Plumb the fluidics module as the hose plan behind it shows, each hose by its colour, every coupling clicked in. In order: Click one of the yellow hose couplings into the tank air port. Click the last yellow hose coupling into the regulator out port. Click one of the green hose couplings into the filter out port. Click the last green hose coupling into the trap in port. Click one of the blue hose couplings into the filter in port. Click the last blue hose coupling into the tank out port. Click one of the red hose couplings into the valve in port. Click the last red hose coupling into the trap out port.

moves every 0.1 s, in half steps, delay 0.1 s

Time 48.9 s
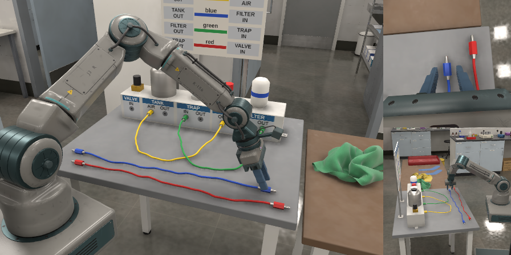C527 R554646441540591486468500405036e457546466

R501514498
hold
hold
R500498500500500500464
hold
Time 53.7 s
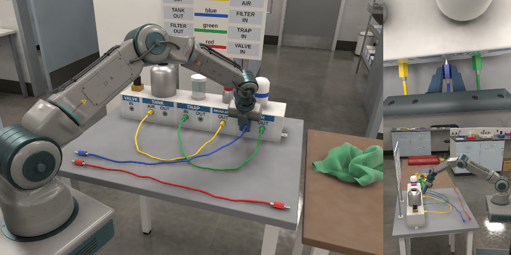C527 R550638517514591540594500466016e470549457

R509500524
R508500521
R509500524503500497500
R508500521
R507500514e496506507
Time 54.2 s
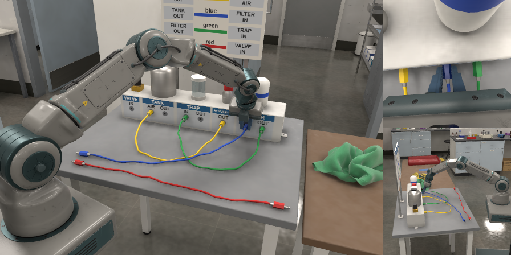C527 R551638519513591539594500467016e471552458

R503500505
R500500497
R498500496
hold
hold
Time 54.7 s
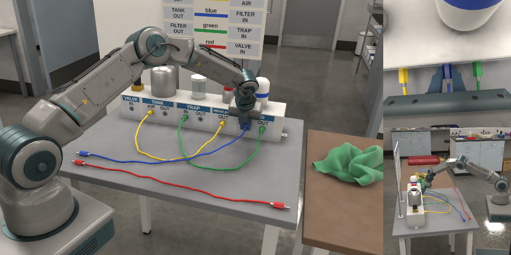C527 R551639519515590540594500467016e470551459

R498498499502500501520
R500498500
R501498498500500500500
R500498497
R494484492500496500500
R485468484500490500500
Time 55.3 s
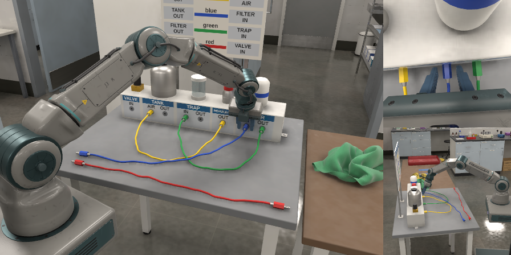C527 R551638519515590541594500467036e470550459

R460458476500480500500
R432458472500470500500
R410466472500464500500
R402478475499462502500
R397488478499460502500
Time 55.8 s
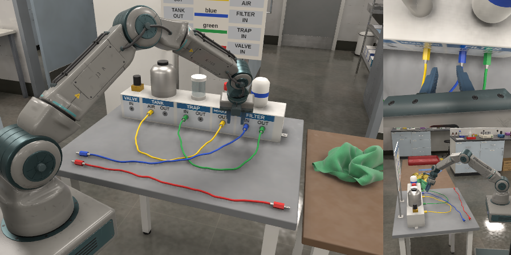C527 R537629513506590543599499487036e465535452

R392494480499460502500e462452477
R391498482499460502500
R391500482499460502500
R392500480499462502500
R391500479499462502500
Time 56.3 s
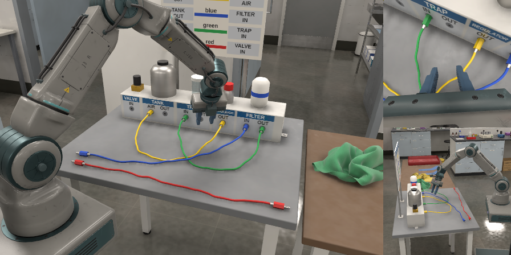C527 R509627507490590542597500524036e455522444

R391500479500460500500
R394500479500460500500
R394500479499462502500
R394500479499462502500
R394502479499460502500e464480490
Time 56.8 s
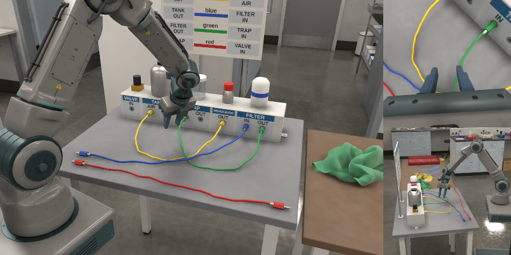C527 R480627502476590536583499556036e446514438

R392502480499460502500e464482492
R391506479500462500500e467484492
R391508479500462500500
R388512479499464502500
R390516480499464502500
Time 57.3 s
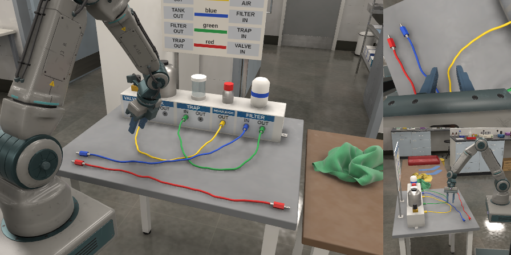C527 R450628496465591524557500582036e437509435

R391520482500466500500
R394524481500468500500
R400528484500470500500
R408528486500474500500
R431520490500482500500
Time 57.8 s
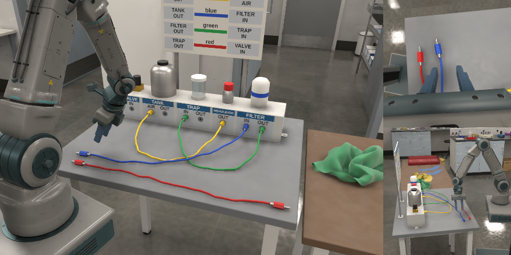C527 R418635491460591511526500596036e430508439

R454514495499488502500
R479508497
R493502499500498500500
hold
hold
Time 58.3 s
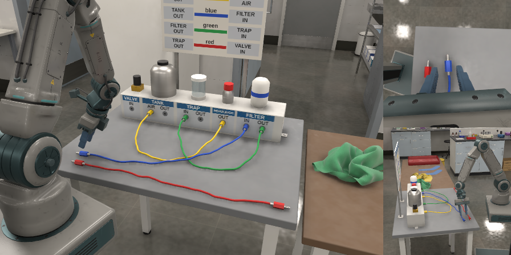C527 R410638490459591508519500598036e429509441

hold
hold
R503500500
hold
hold
hold
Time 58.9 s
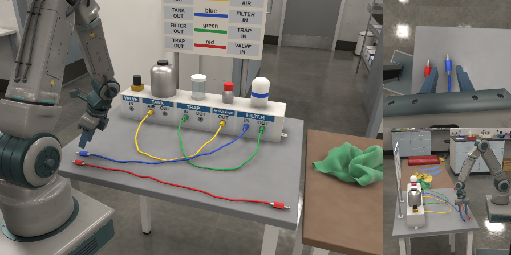C527 R410638490459591508519500598036e429509441

R497512503500502500500
R495528503
R492540503500504500500e509522532
R492544503
R493538502
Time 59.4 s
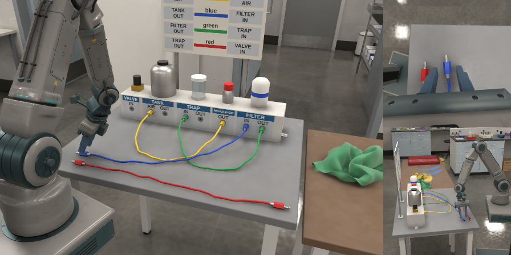C527 R409645491459591509521500598036e430512445

R496526502
R497514500
hold
hold
R500498500500500500464
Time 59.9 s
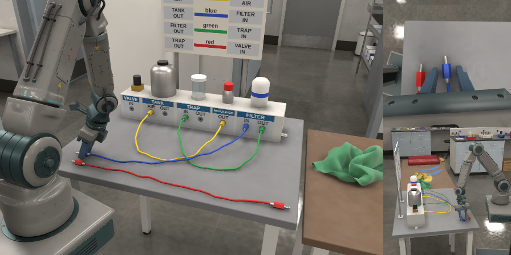C527 R408650491459591509521500598036e433516450

hold
hold
hold
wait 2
R503482500500506500500
R507462501500514500500
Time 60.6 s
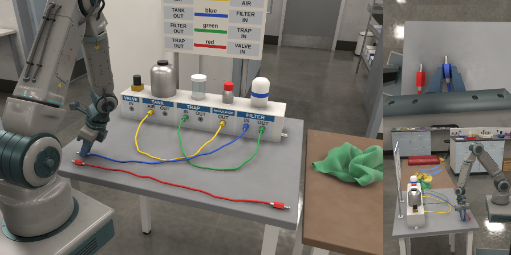C527 R408649491459591509521500598016e433516450

R516446506500524500500
R524442513500532500500
R533450521500536500500
R540462524500538500500
R547476531500538500500
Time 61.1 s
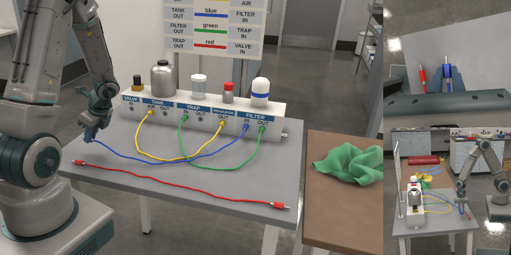C527 R414636495463591520547500588016e428508439

R549486535500538500500
R551496536500540500500
R553502536500540500500
R555502537500538500500
R555504537501538498500e500508516
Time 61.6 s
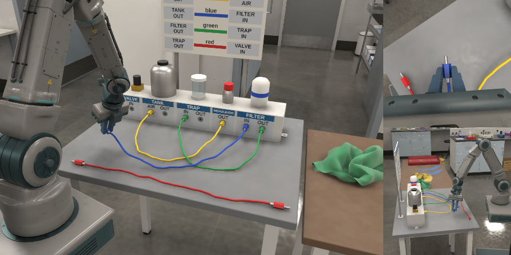C527 R428633504472591532576501565016e429507437

R555504537501538498500
R553504536498538499500
R555502537498540499500
R555502537501540498500
R555504535501538498500
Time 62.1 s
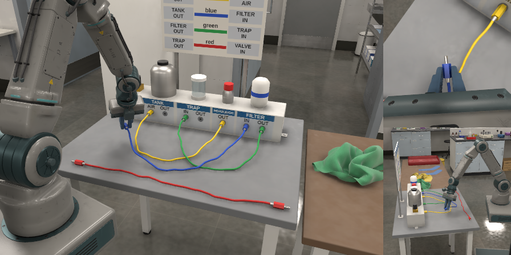C527 R443634514486591539594500534016e429510442

R556504536500538500500
R556504539500538500500
R555506540501540498500
R554506542501540498500
R553508546500538500500
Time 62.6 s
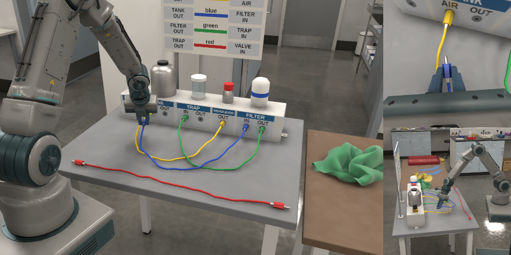C527 R459636526502590543600500494016e427516452

R550510552498536499500
R547512552500534497500
R534510543501526498500
R522508530500518500500
R512502513
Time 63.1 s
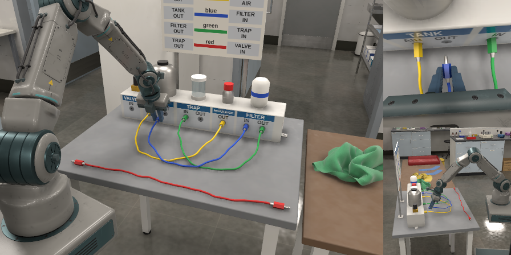C527 R469638537513591540595500469016e421524463

R502500504
hold
hold
hold
hold
R502500507503500500500e495504506
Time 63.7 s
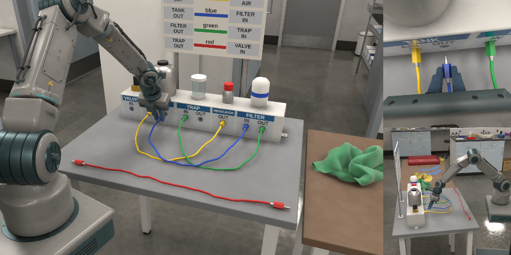C527 R470638538514591540594500467016e420526465

R505500515e495510509
R505502518e499512510
R507500517e499510510
R507498517e499510510
R507500517e499510510
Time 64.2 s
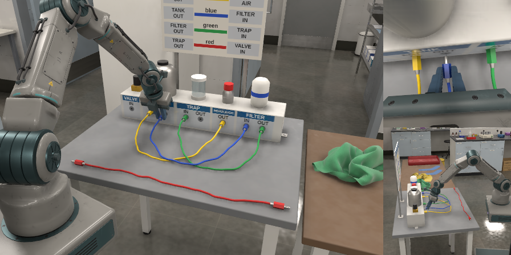C527 R471638542514590541594500467016e419529467

R507500517e499512510
R507498519e499512510
R508500521e501512508
R509500524
R509500524
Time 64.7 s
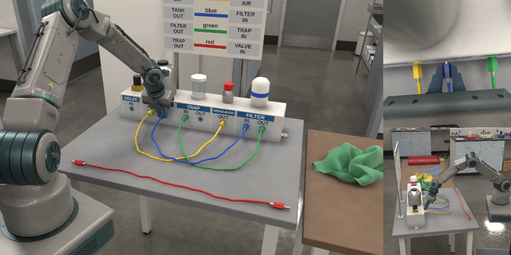C527 R472639545513591540594500467016e419532469

R510500525
hold
hold
R503500508
R500500500
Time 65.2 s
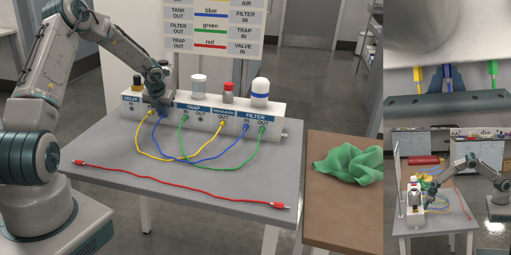C527 R473639547513591539594500467016e419533471

R500500497
hold
hold
R500498500500502500520
hold
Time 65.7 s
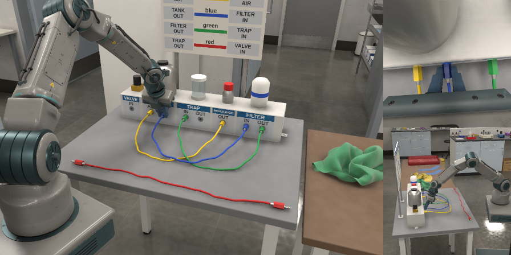C527 R473639547514590541594500467022e420532470

R502500501
hold
hold
hold
R497492495500496500500
R494478489500492500500
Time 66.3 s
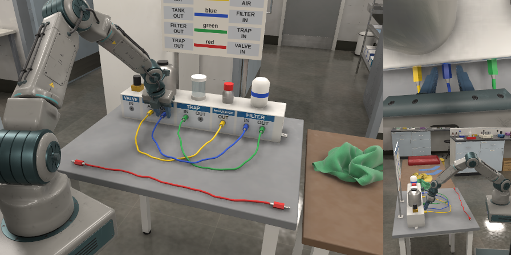C527 R473639547514590540594500466036e419532470

R486464477500484500500
R473460461500476500500
R463462451500470500500
R457470449500466500500
R453482448499462502500
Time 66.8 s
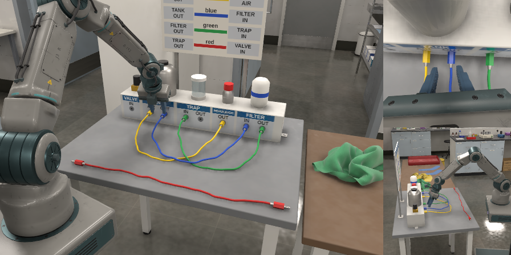C527 R468630539507590543599500483036e422522460

R452490445499462502500
R451494444500464500500e510470458
R450498445500464500500
R448500447499464502500
R451500447499464502500
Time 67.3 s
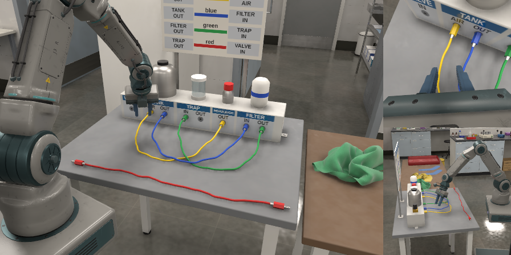C527 R454627524493590543598499518036e425512447

R450500445499464502500
R448500444499464502500
R450500445500464500500
R451500444500464500500
R451500444499464502500
